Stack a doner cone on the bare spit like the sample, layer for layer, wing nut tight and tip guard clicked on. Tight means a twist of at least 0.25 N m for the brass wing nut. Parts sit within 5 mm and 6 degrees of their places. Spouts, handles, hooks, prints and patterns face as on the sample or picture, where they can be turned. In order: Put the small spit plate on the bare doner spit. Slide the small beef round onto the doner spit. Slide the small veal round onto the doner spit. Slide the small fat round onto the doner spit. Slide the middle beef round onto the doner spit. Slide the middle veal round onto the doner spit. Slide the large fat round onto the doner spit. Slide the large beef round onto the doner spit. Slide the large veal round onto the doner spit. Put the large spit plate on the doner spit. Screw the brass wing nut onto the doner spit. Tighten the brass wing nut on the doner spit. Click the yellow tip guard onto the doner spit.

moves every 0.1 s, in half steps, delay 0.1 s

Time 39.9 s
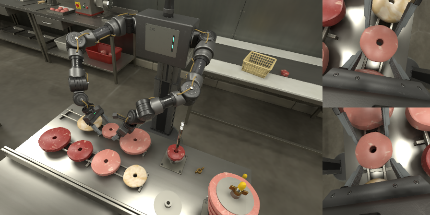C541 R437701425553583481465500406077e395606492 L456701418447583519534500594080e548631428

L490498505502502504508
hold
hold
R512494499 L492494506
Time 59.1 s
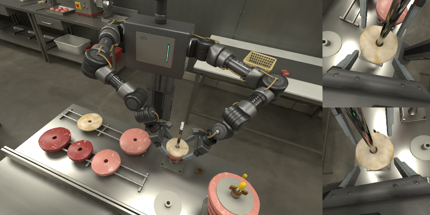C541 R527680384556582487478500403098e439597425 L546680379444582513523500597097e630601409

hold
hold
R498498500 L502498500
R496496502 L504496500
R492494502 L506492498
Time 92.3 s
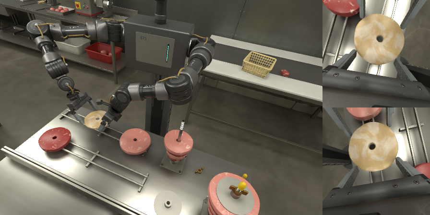C541 R420683429545588482462500407107e356593487 L443683420455588517537501593108e531600394

R605438447496500494500 L577436454504502504500
R605438447496500494500 L577436454
R605436447496500496500e556462419 L577436454502502504500
R607434448e562458419 L579434454
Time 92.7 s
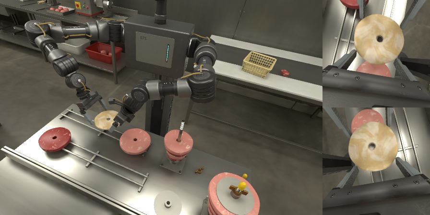C541 R438671419545587481460501408107e363588471 L461672409456588519540501592108e551591388

R607434450496500496500e566458425 L576434456
R607434452 L576434458504500504500
R607432452 L576432460504500504500
R607432454496498496500 L578432460
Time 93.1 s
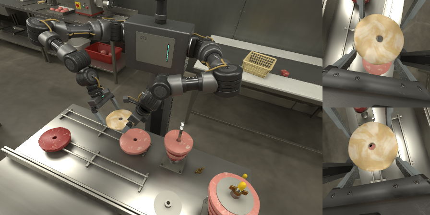C541 R456659409544588481458501409107e376579455 L480659399456588519541501591108e570581387

R607432454 L578432462502502504500
R608432456 L578432462
R608432456496498496500e586458456 L580434464
R608432458e590456463 L580434464
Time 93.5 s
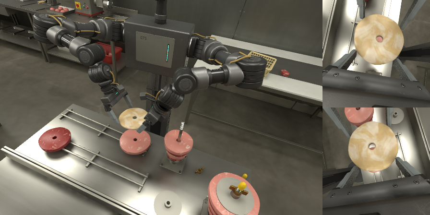C541 R474646400544588480458501409107e392570444 L498646390456588520542501591108e589573390

R608434460496498494500 L580436466e568466534
R610436462 L582438468e564468535
R612438464496498496500 L584440470e560470537
R616442466 L588444473502500504500
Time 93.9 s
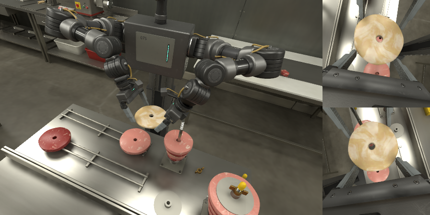C541 R493634392544588480457501410107e410562437 L517634382456588520542500591108e604566397

R620450470 L591452477
R619460476 L589462483
R607482490 L578484494
R588502501 L560504505
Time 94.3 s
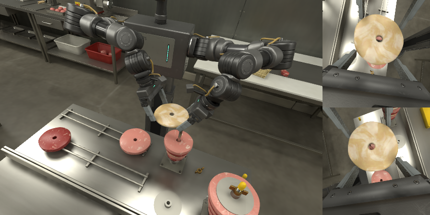C541 R514624385543588481457501410107e431556434 L537624375456587520542501591108e615562405

R558510505 L529512512
R534508504 L505508510
L491504510
R514500499
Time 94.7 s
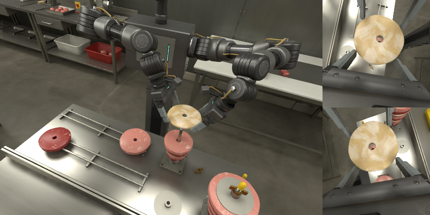C541 R525626386543588481458501409107e440558432 L548626375455587520542501591108e622564408

hold
hold
hold
hold
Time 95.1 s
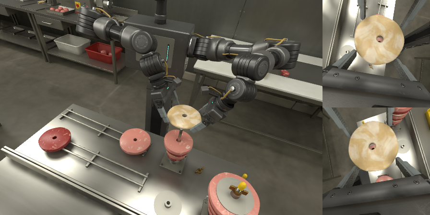C541 R524626386544588481458501409107e441558432 L548626376456587520542501591108e622564409

hold
hold
R512500499 L487504509
R514506501 L487512511
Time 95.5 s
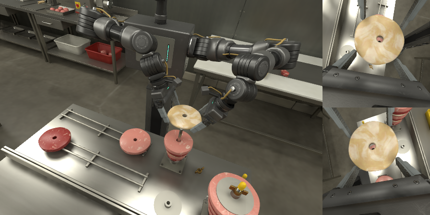C541 R524626386544588481458501409107e441558432 L548626376456587520542501591108e623564409

R514526501 L487534511
R514550499 L487554509
R514578497 L488580507
R514596495 L488596505
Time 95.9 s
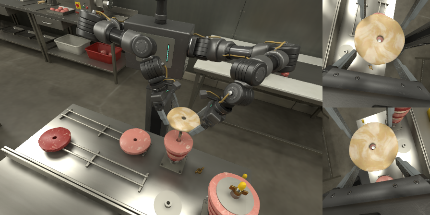C541 R525632387544588481458501409107e440561431 L548633376456587519541501591108e623568408

R514604495 L488604505e497548484
R514602497 L488602507e493544484
R514590499 L487590509
R514570499 L487570509
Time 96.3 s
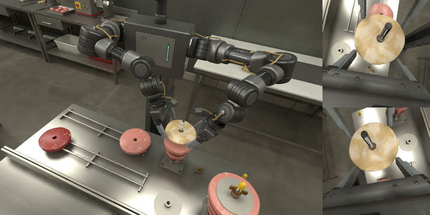C541 R525653387544588481458501409107e440575427 L548653376456587520541500591108e623577405

R512544497 L488546507
R512524497496500496503 L488526507502502502510
R512510497
hold
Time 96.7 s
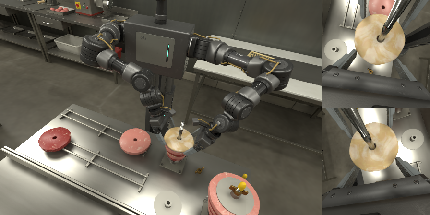C541 R525664387544588481458501409107e441583425 L548665376456588520541500591108e622582403

R508496498 L492500506
R504496500 L496500504502502504500
R498496502 L502500500
R492498506 L506500498
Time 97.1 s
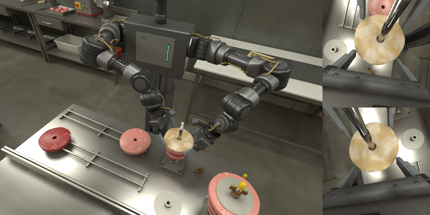C541 R525664387545587480458501409110e440583425 L548665376456587520542500591110e622582403

L506500498
hold
hold
R498498500 L502498500
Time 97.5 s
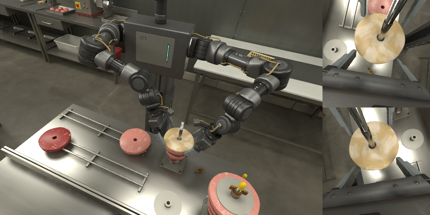C541 R524664388546587479458500409110e438583425 L548665376455587521542500591110e623583404

R496496502 L504496498
R492494504 L506494496
R486492503 L508488496
R472494501500498500500 L508474498502498498500
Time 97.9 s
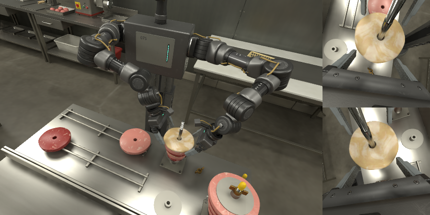C541 R523663388546587479458500409110e437583426 L549664375455587521542500591110e623582404

R454498498500496502500 L506458500504496494500
R428508490500492504500 L494438504507492490500
R405516481502488506500 L480424507509490486500
R391522474504486506500e435496513 L463426510509488486500
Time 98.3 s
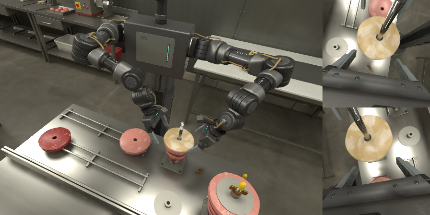C541 R515663387545587480461499408110e430582427 L550656375457588522539497592110e623578404

R385524472504484506500e443496513 L449436511507488488500
R387524472504484506500e447500513 L439450513504488492500
R391524472504486504500e451502513 L431462512502488494500
R391526472504486504500e459504512 L421476512500488496500
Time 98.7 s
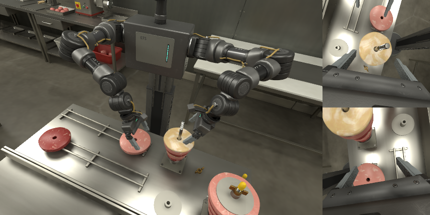C541 R492668382543589487471500404110e418582429 L541643378462590522531489595110e616570402

R389526472504484506500 L409486511498488498500
R389526472504484506500 L399498509498488500500
R391528472502486504500 L394510506498490500500e426498468
R397528475502488502500 L392524502496490502500e419502470
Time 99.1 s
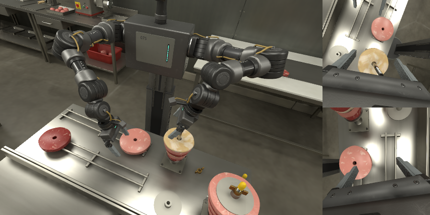C541 R469673377541591494482502402110e411583431 L523640380463591518522489597110e604568397

R401526477502490502500 L390534500496490502500e415514470
R411524479502492502500 L394542498496490504500
R419522482502492502500 L396550495494492504500
R427524486500492502500e498532498 L400558489494494504500
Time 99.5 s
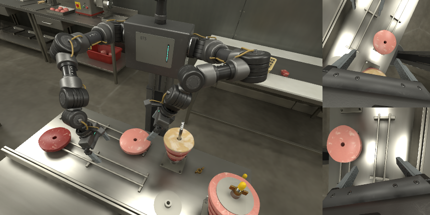C541 R449679372540592499489503401110e409586432 L501646381461591514515492598110e587570391

R433522488500494500500 L405564485494494504500
R436522491 L409570481494494504500
R442520493498498498500 L411574479494494504500
R448518497 L417578476
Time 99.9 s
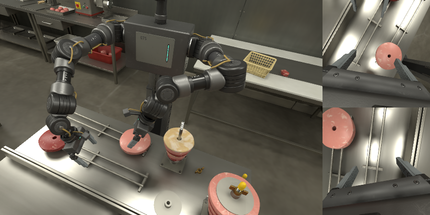C541 R434683370540591501494504400110e409593432 L481659378458591509511496599110e568579387

R452516501498500498500 L421582472496496504500
R460514502496500498500 L430584468494496502500
R464516502496502496500 L436586467
R474512505 L448574469
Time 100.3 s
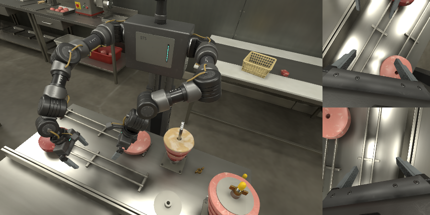C541 R424687370542591500494502400110e406596433 L464675373457590505508498600110e550592388

R480510505498502498500 L461562474496500502500
R490504503498502498500 L477538481
R496502502 L493522490
L498508494
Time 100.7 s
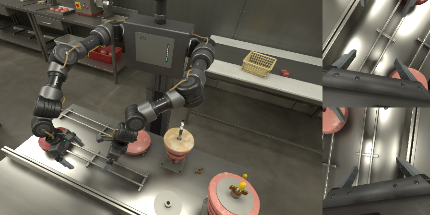C541 R419689370544590497493501400110e402599435 L455688369456590504508500600110e538601391

hold
hold
hold
B501500496
B503500485
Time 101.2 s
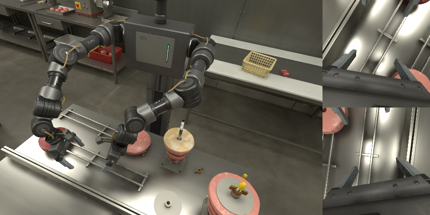C541 R419689370544590497493501400110e402599435 L454689368456590503508500600110e537602392

B506500469
R494500502 L494500502 B510500453
R492502504 B512499441
R492502504 B514499434
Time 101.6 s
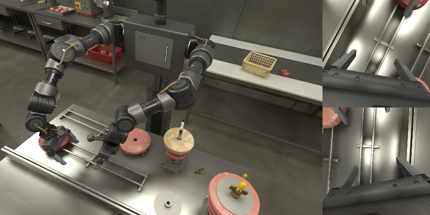C541 R407689376543590494484501401110e395599442 L442689371456590507516501599110e526602388

B514499431
L502498502 B514499432
B512499437
B511499446
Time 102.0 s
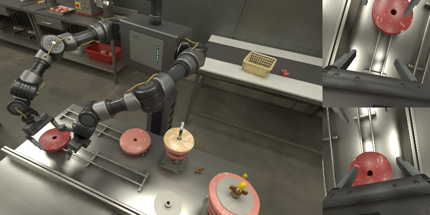C541 R378689395542590485465501406110e379599462 L411689383459590515536500593110e497602382

B508500459
R502500498 B505500475
L504498496
R508496494 L508498496
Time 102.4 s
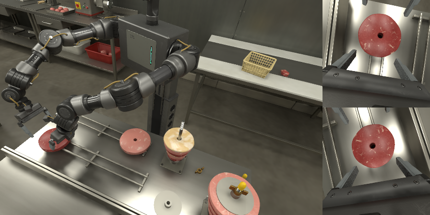C541 R362689410540590480453501412110e372599475 L393689393461590520547500588110e479602382

L508498496500498500500
hold
L498500502500500500500
hold
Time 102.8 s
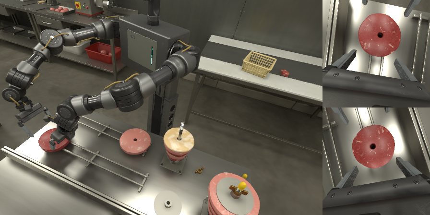C541 R363689409539590480453501412110e373599475 L394689393461590520547500588110e479602381

hold
hold
hold
hold
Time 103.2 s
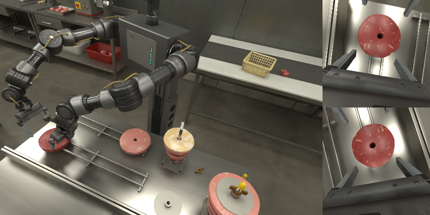C541 R363689409539590480453501412110e373599475 L393689393461590520547500588110e479602381

hold
R498508504 L498508502
R498518506 L496518504
R500536506 L496536504
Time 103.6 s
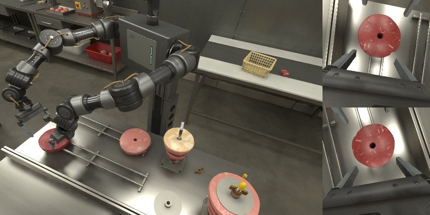C541 R362689409539590480453501412110e373599475 L393689393461590520547500588110e479602382

R500548506500502500500 L496548502
R500550504 L498550500
R500540500 L498542502
R504524496 L496524504
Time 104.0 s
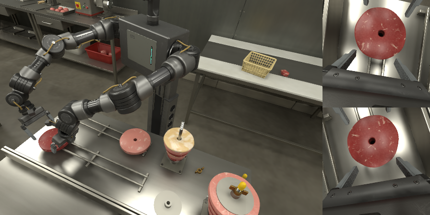C541 R362698411539590480452501412110e374606475 L393698394461590520547500588110e477609384

R510510495 L492510506
R518502493 L483502509
R522500491500500500497 L479502513500502500497
R517500491 L483500509
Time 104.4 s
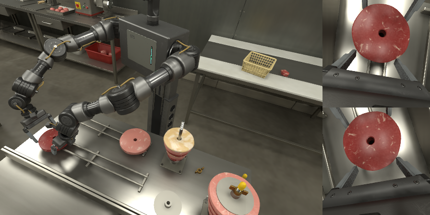C541 R364701409539590480452501412110e375608474 L391701395461590520547500588110e474611388

R517500491 L483500509500500502500
R519500489
hold
L485498511502500504497
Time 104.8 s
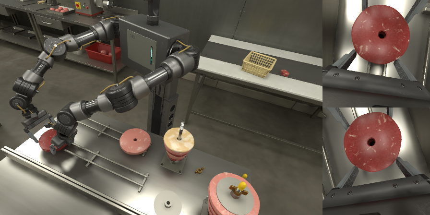C541 R364701409537591480452501412108e375608473 L390701395463591520547500588108e473611389

hold
R518500491498498496497
hold
hold
R517496491 L485494511
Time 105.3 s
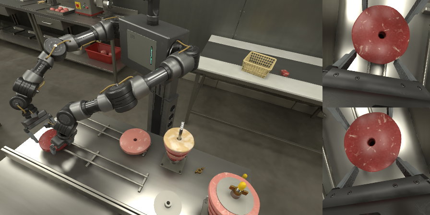C541 R365701409537591480452501412107e375608473 L390701395463591520547500588107e473611390

R517490491 L485488511
R517476491 L485474511
R520460491 L489458513
R526446493 L495444514
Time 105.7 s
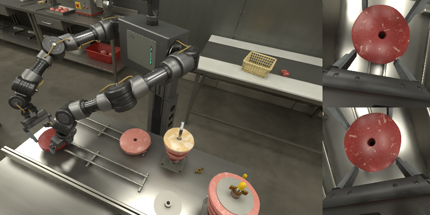C541 R364699409537591481452501412107e375606474 L390699395463591520547500588107e473610389

R536436496 L505434514
R554424499 L521420515
R570412500496500494500 L537408518502502506500
R580404502 L547400518
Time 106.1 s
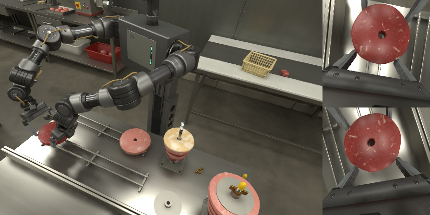C541 R369686410537591480452501413107e371594477 L395687395463591519547500588107e478601383

R582400502 L551396521
R584398502498500496500 L553394521504502504500
R584400502 L553396521504504504500
R582400502 L551396521
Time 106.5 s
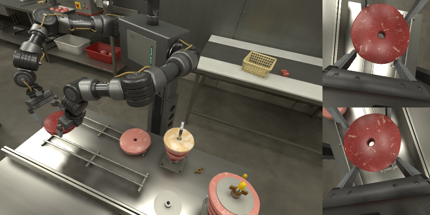C541 R382667411536591480450500413107e367579485 L408667397464591519548501587107e490588372

R582400502496498494500 L551398521
R582398502 L551396519
R584398502496498494500 L551396519504504506500
R582402502 L551398519
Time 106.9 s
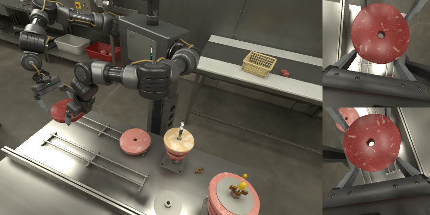C541 R395647413536591479449501414107e368566489 L421648398464591520549501587107e503575367

R580406504496498494500 L549402521e560442495
R572416502 L541414518
R560432501 L529430518504504504500
R544456498498498496500 L513454515
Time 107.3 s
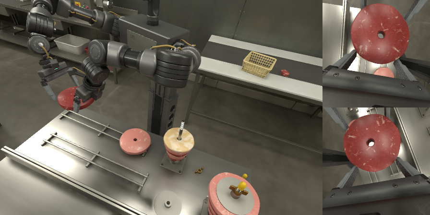C541 R407630415536591479448500414107e371555492 L433631400464591520550501587107e515563365

R530476496 L499472512
R520490493 L491486510504502506500
L487492509
hold
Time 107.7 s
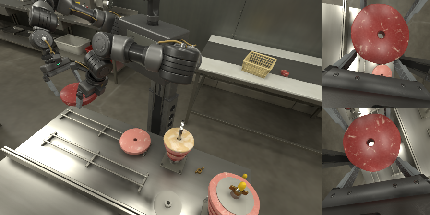C541 R410626415536591479448501415107e373552493 L435626400464591521550500586107e519559366

L487494511502502506497
hold
hold
hold
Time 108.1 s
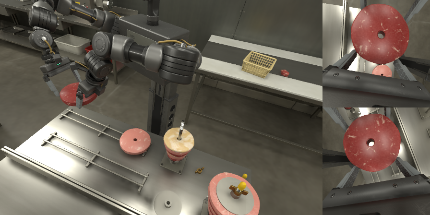C541 R410626415536591479448501415107e373552493 L435626400464591521550500586106e519559366

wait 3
B500500502
B500500509
B500500520
R520496491 L492494508 B500500532
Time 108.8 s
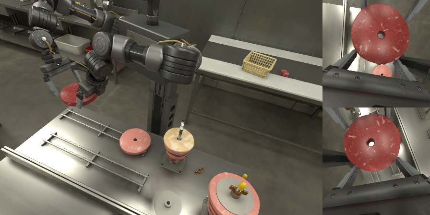C541 R411626414536591479449501414107e373552491 L436626400464591520550500587106e520559366

R523494489 B500500542
R523494489496496496500 B500500550
B500500558
R518496495 B500500565
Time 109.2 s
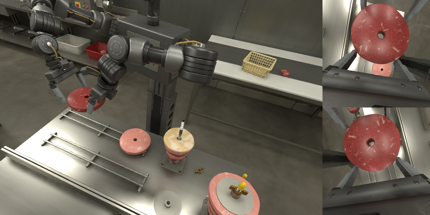C541 R422626404538591484459501409107e375552476 L449626392462591516539500592106e536559368

R518496497 L487494509 B500500572
B500500577
B500500579
B500500581
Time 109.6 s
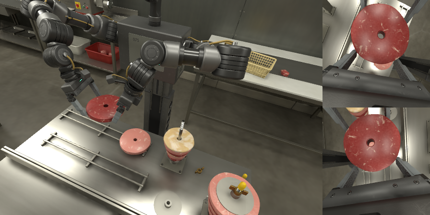C541 R445626389541591492479501402107e384552450 L474627383460591508519500598106e564559378

R520496501498496494500 B500500581
B500500581
B500500578
R516494505498496494497 B500500575
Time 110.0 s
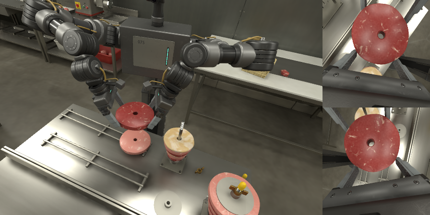C541 R476626377542591502503501400106e401552422 L505627379459591498495500600106e593559395

B500500568
B500500562
B500500555
R512496507 L480492499498502506500 B500500547
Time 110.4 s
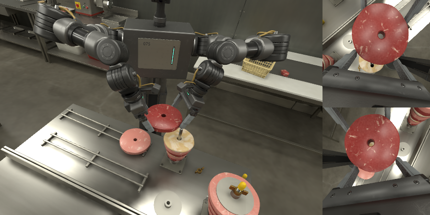C541 R503626374541591511523501403106e421552402 L531627381460591489475500597106e615559416

B500500537
B500500527
B500500517
R510496507 L480494497
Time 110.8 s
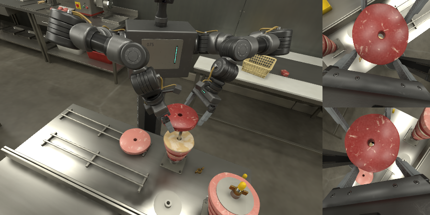C541 R518626375539591515535501406106e433552393 L545626385462591485463500593105e624559429

hold
L480494497
hold
hold
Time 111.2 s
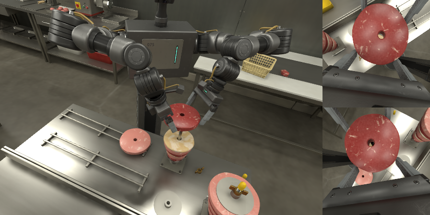C541 R519626375539591516536501407106e435552392 L546626385462591484462500593105e625559430

hold
R518498509 L488494499
R519498511 L490494499
R523498513 L494492502
